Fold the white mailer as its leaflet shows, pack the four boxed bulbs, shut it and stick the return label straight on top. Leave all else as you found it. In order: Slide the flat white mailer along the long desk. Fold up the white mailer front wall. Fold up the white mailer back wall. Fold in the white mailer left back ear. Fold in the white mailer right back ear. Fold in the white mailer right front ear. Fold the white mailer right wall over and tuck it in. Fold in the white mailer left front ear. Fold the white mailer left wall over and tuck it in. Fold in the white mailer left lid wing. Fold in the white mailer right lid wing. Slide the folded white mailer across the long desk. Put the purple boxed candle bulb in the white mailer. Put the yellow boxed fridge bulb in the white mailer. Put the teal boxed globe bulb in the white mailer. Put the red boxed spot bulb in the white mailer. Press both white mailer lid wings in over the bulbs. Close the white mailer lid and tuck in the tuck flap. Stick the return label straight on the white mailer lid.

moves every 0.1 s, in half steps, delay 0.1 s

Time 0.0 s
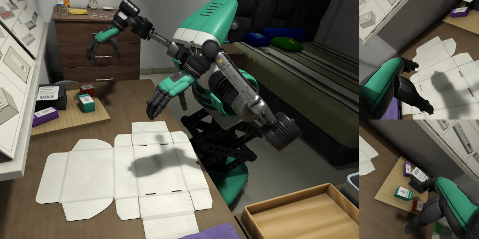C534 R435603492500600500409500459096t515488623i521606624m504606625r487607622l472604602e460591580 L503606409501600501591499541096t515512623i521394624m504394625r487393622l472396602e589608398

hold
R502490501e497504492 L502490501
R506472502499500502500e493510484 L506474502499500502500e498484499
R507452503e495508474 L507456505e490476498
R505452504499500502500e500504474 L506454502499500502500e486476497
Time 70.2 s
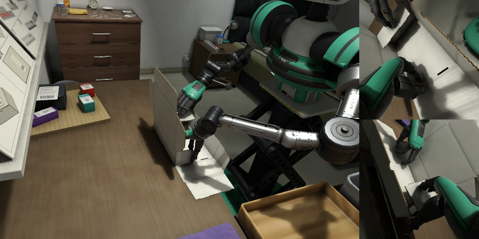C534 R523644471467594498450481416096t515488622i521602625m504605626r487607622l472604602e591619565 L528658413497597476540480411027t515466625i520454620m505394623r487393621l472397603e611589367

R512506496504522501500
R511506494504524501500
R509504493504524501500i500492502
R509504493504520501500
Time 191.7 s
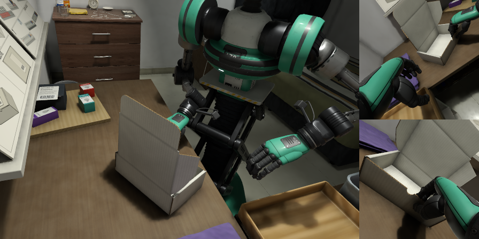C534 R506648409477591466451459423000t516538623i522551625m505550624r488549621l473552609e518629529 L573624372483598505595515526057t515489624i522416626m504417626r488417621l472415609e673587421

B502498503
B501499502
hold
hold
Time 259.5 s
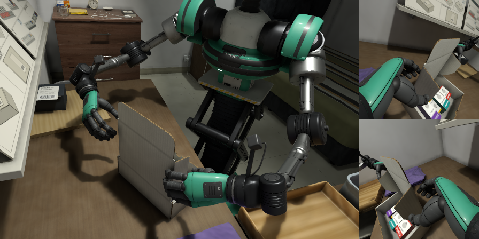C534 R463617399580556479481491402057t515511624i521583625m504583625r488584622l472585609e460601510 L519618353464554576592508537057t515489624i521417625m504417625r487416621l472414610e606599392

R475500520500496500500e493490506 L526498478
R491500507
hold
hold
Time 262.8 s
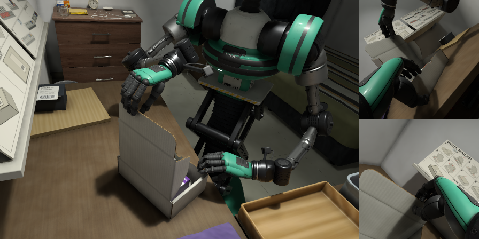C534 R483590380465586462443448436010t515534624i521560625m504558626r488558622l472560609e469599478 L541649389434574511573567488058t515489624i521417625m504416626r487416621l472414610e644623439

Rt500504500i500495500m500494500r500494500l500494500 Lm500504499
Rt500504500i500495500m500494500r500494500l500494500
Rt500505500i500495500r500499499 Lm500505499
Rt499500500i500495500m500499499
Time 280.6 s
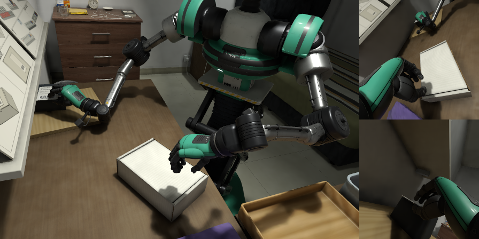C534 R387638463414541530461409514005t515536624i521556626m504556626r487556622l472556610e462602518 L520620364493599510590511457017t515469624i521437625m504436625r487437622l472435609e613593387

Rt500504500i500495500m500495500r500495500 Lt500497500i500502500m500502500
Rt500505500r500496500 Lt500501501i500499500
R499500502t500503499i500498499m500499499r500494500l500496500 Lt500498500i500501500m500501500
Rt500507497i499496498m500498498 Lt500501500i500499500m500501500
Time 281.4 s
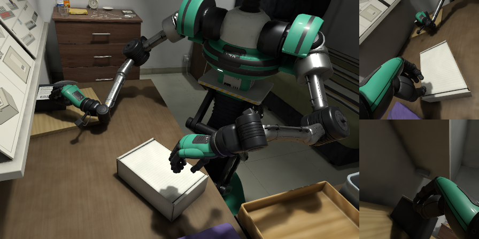C534 R387638463414541530461409514000t516539624i521552625m504552625r488549622l472549609e462602518 L521620364493599510590511457016t515468624i521438625m504438625r487437622l472435609e613593387

Rt500510497r500498499
hold
Rr500498499
hold
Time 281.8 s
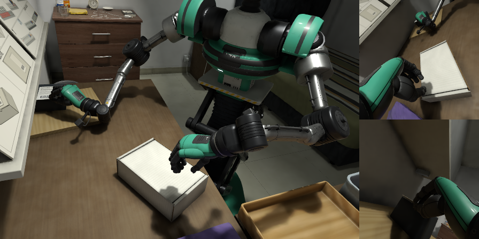C534 R387638463414541530461409514000t515539624i521552625m504552625r487550622l472549609e462602518 L521620364493599510590511457016t515468624i521438625m504438625r487437622l472435609e613593387

hold
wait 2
R500498500
R500488500
R500474500
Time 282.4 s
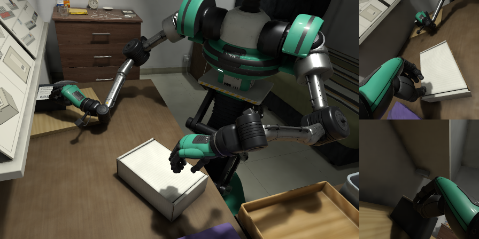C534 R387637463414541530461409514000t515540624i521552625m504552625r487550622l472549609e462602518 L520620364493599510590511457016t515468624i521438625m504438625r487437622l472435609e613593387

R502464501
R503456499
R503450499
R500442500
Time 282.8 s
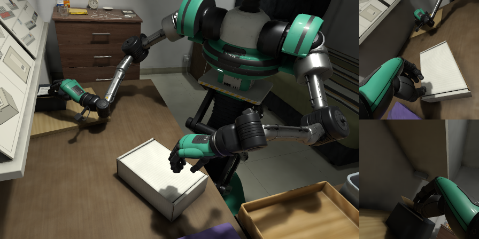C534 R388629463414542530461409514000t515540624i521552625m504551624r487549621l472549609e460598522 L520620364493599510590511457016t515468624i521438625m504438625r487437622l472435609e613593387

R502438501e483470515
R504438500e484470513
R512440496e487474510
R517444496
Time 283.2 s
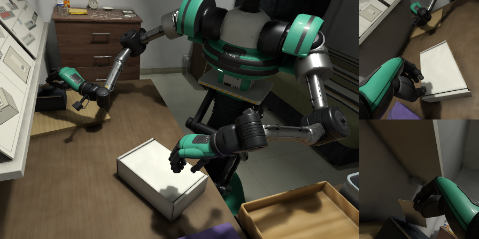C534 R388616463414542530461409514000t515540624i521552625m504551624r487549621l472549609e456592525 L520620364493599510590511457016t515468624i521438625m504438625r487437622l472435609e613593387

R510464496
hold
R500500500i500493497m500499500
hold
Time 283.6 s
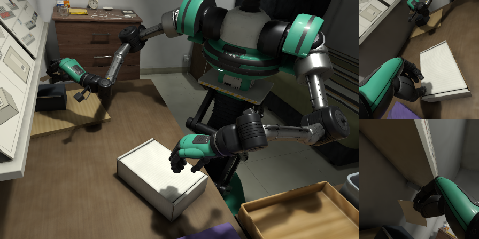C534 R390610462414542530461409514000t515540624i521552625m504552625r487549621l472549609e456590526 L520620364493599510590511457016t515468624i521438625m504438625r487437622l472435609e613593388

R508500497500498500500
R542502480500478500500
R582502462500458500500
R600502454500448500500
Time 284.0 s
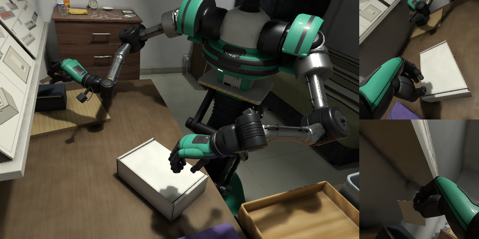C534 R399611457411542516459409507000t515540624i521552625m504552625r487549621l472549609e456589529 L520620364493599510590511457016t515468624i521438625m504438625r487437622l472435609e613593388

R601502452500446500500
R599504451500446500500
R597504451500444500500e497478523
R597504451500444500500e497478518
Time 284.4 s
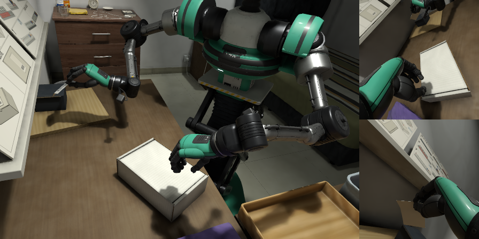C534 R421611445411541480460409490000t515540624i521552625m504552625r487549621l472549609e456585536 L520620364493599510590511457016t515468624i521438625m504438625r487437622l472435609e613593387

R597504452500446500500e499484514
R597504452500444500500
R595504450500444500500
R595504450500444500500
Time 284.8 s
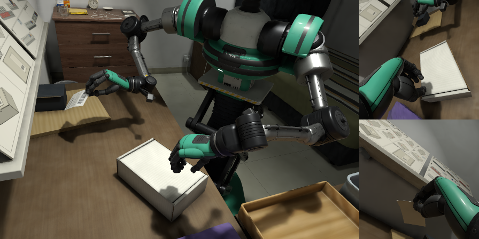C534 R442612433426541447467409475000t515540624i521552625m504552625r487549621l472549609e456583538 L521620364493599510590511457016t515468624i521438625m504438625r487437622l472435609e613593387

R595504450500444500500 L494498504
R594502449500444500500 L465494523501504498500
R594504447500444500500 L432490542501506496500
R592504448500444500500 L415486550500508496500
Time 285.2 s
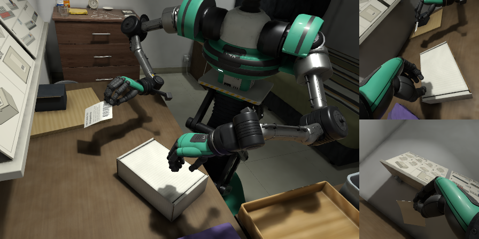C534 R461613422449541425478409465000t515540624i521552625m504552625r487549621l472549609e457584538 L516620367494599510589510455016t515469624i521438625m504438625r487437622l472435609e606592387

R590504448500444500500 L415488552500508496500
R591504446501444498500e495512474 L416486553501508496500
R593504445501444498500 L422486549501506498500
R593502445500444500500 L451492530500504500500
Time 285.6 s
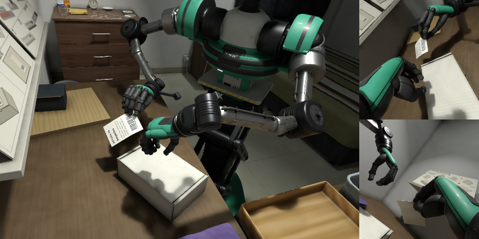C534 R485614408487542410496409458000t515540624i521552625m504552625r487549621l472549609e456587533 L495617379498599512586507450016t515469624i521438625m504438625r487437622l472435609e590589390

R588506447500446500500 L485496511
R566524458502458501500 L502500501500500500500
R541538473502474501500 L503500499
R520528488500488500500
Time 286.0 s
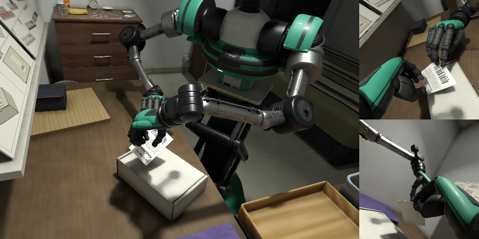C534 R500619399514542410509409459000t515540624i521552625m504552625r487549621l472549609e457593524 L493616381498599511586507449016t515469624i521438625m504438625r487437622l472435609e588588390

hold
R500500500
R500500500
R502504501 L502504501
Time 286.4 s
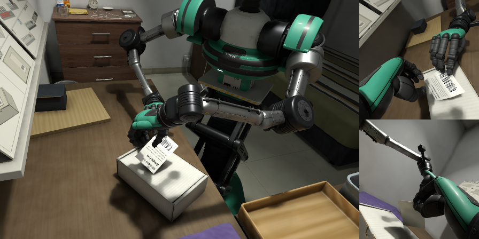C534 R501620399515542411510409459000t515540624i521552625m504552625r487549621l472549609e457594523 L493616381498599511586507449016t515469624i521438625m504438625r487437622l472435609e588588390

R506518502500504500500 L505520504
R509532506501508498500 L507538509
R510536508 L510546513
R510532508500504500500 L510546513
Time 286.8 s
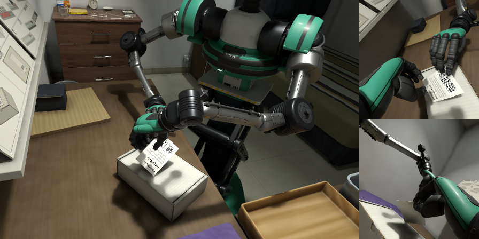C534 R502625400513542410507409458000t515540624i521552625m504552625r487549621l472549609e459597523 L494622382498599511586507449016t515469624i521438625m504438625r487437622l472435609e590592391

R510528508 L508542507
R508526507 L505540504
R504516506 L503536503
R503506503 L500530500
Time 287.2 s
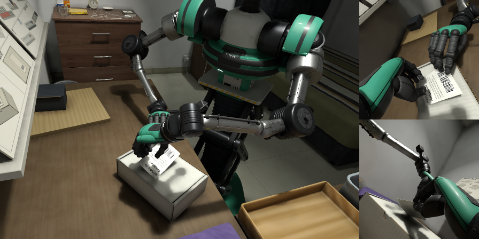C534 R504631401511542410507409458000t515540624i521552625m504552625r487549621l472549609e460599523 L496632384498599511586507449016t515469624i521438625m504438625r487437622l472435609e592596393

L500518500
hold
hold
hold
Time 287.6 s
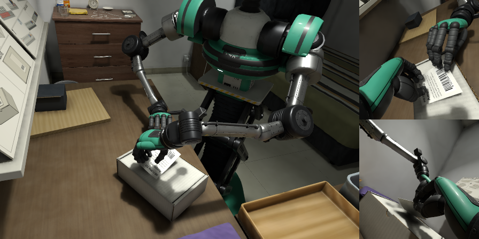C534 R504631401511542410507409458000t515540624i521552625m504552625r487549621l472549609e460599523 L496635384498599511586507449016t515469624i521438625m504438625r487437622l472435609e592597393

R497500503500502500500 L500500500
R494502504500506500500
R496508505
R500514504
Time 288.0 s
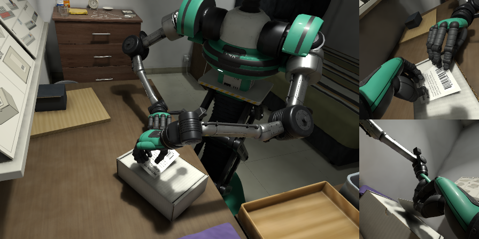C534 R503632402509542410506409458000t515540624i521552625m504552625r487549621l472549609e461600523 L496635384498599511586507449016t515469624i521438625m504438625r487437622l472435609e592597393

R501512503 L500510500
R502504501t501508497i499494498m500497499 L500520500
L500524500
L500524500
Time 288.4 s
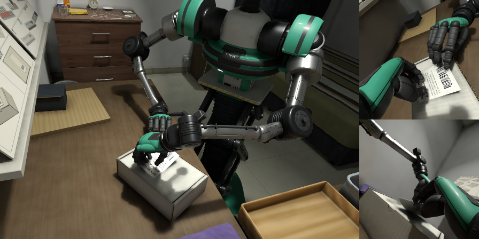C534 R503634402509542410506409458000t515540624i521552625m504551625r487549621l472549609e461600523 L496638384498599511586507449016t515469624i521438625m504438625r487437622l472435609e592598394

L500524500
L501522503
R500500500 L499512502
L500506500
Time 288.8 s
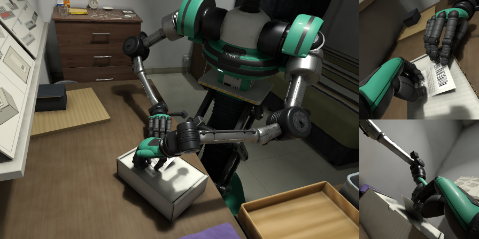C534 R503634402509542410506409458000t515540624i521552625m504551625r487549621l472549609e461600523 L496642384498599511586507449015t515468624i521438625m504438625r487437622l472435609e592599395

hold
Lm500499500
Rt501507498i500495498m501499499
Rt500502500i500498500m500499500 Lt499501501
Rt500499500i500501500m500501500r500501500l500501500 Lm500499501
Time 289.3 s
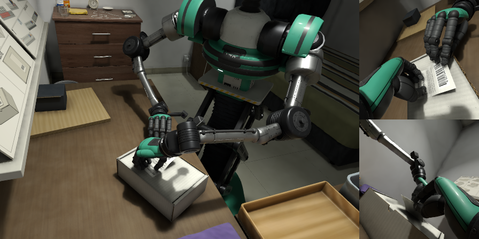C534 R503634402509542410506409458000t515540624i521552625m504551625r487549621l472549609e461600523 L496642384498599511586507449015t515468624i521438625m504438625r487437622l472435609e592599395

Rt500499500i500501500r500502500l500502500
Rt500498500i500502500m500502500r500503500l500503500
Rt500497500i500503500m500503500r500503500l500503500
Rt500493500i500508500m500508500r500507500l499507500 Lm500501500
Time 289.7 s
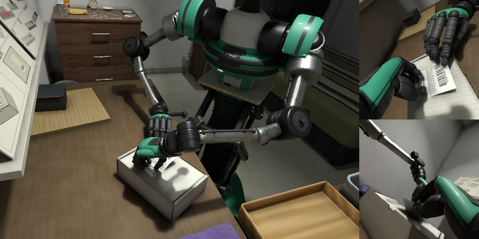C534 R503634402509542410506409458001t515538624i521554626m504553625r487551621l472552609e461600523 L496642384498599511586507449016t515468625i521438625m504437625r487437622l472435609e592599395

Rt500486500i500513500m500513500r500510500l499515500
Rt499483500i500513500m500513500r500515501l500514500
Rt499484499i500508500r500512501l500510500
Rt498489499l501507500 Lt499502500
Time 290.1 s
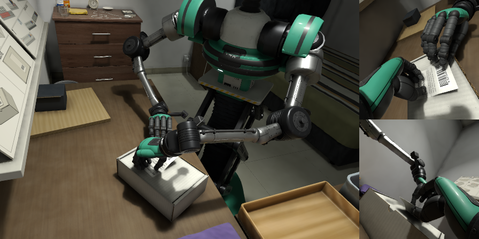C534 R503634402509542410506409458027t517524624i521567625m504566625r487564622l472566609e461600523 L496642384498599511586507449015t515468625i521438625m504438625r487437622l472435609e592599395

Rt497493499r500503500 Lm500499500
Rt497497500 Lt499503500
Rt496499500
Rt497501501
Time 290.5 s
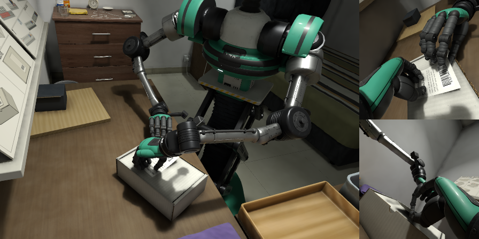C534 R503634402509542410506409458037t515516623i521568626m504568625r487569622l473571609e461600523 L496642384498599511586507449015t515468624i521438625m504438625r487437622l472435609e592599395

Rt498503501
Rt499504501
Rt500505500 Lt499503501
R502500501t501505500
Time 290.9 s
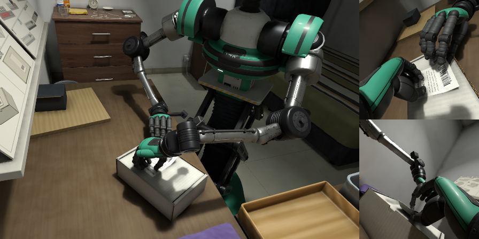C534 R503634403509542410506409458034t513519624i521568626m504568625r487569622l473571609e461600523 L496642384498599511586507449015t515468624i521438625m504437625r487437622l472435609e592599395

R504498512t501504500
R507496526t502504500
R509492542t502505500
R514486555t503505499 Lt497505501
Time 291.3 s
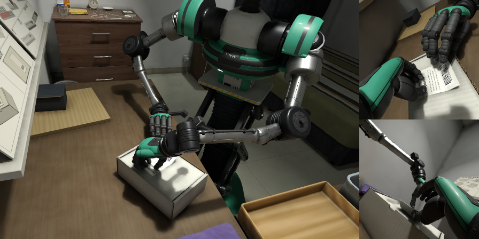C534 R504634407509542410506409458032t513521625i521568626m504568625r487569622l473571609e461599526 L496642384498599511586507449014t517467624i521438625m504437625r487437622l472435609e592599395

R517474569t503505499
R520464575t503506499 L503504499t496506501
R512476550 L509490506
R505492515 L516478515t496506501
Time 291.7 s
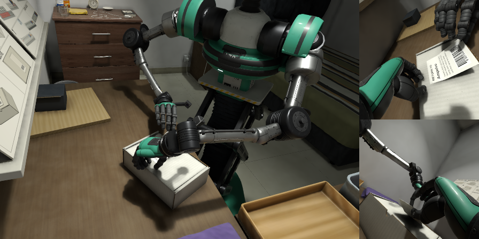C534 R508628420509542410506409458027t516526624i521568626m504568625r487569622l473571609e459591535 L496642384499599511586507449016t515468624i521438625m504437625r487437622l472435609e593599395

L521482523t499500500e533504494
Rt500499500 L526500527t501498500e536508497
Rt500498500 L519518523t502497500
L510526513
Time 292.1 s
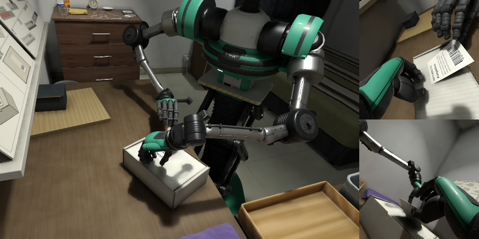C534 R508628420509542410506409458027t516526624i521568626m504568625r487569622l473571609e459591535 L501640389498599511586507449018t514471625i521438625m504437625r487437622l472435609e599601394

Rt499498500 L504518506
Rt499498500 L503506503
L509492510t501500500
L518478520
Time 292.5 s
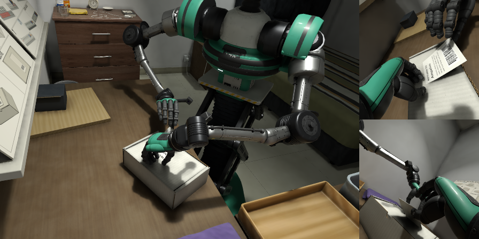C534 R508628420509542410506409458030t515523624i521568626m504568625r487569622l473571609e459591535 L502641391499599511586507449016t514469625i521438625m504437625r487437622l472435609e601602395

Rt500499500 L523482529
R501498503 L528500533
L521518523
L510526513
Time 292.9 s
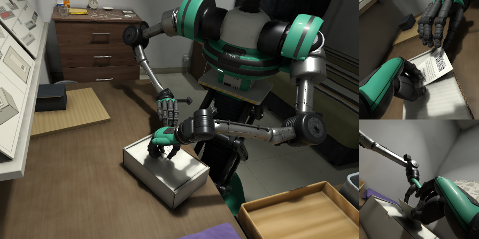C534 R508628421509542410506409458030t515523624i521568626m504568625r487569622l473571609e459591535 L507641397498599511586507449016t515469625i521438625m504437625r487437622l472435609e607604395

L502520505
hold
L502510501
Rt500501501
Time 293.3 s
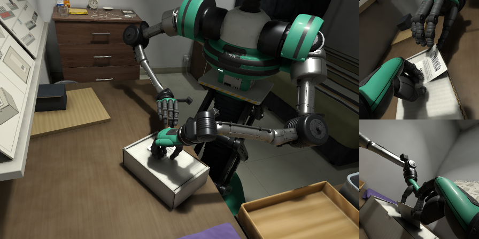C534 R508628421509542410506409458031t515522624i521568626m504568625r487569622l473571609e459591535 L507642397498599511586507449016t515469624i521438625m504438625r487437622l472435609e607605396

hold
hold
hold
R497502497 L499490502
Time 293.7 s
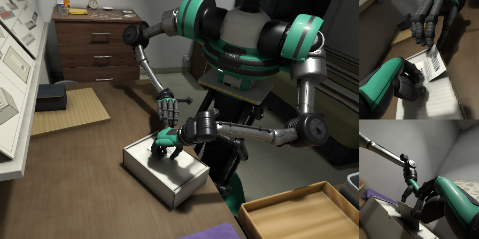C534 R508628421509542410506409458030t515523625i521568626m504568625r487569622l473571609e459591535 L508642397498599511586507449015t515468624i521438625m504437625r487437622l472435609e607605396

R494502493 L496472500
R494492489 L484464498
R494484487 L473472498500502500500
R494484483t500500499 L466484499500504500500
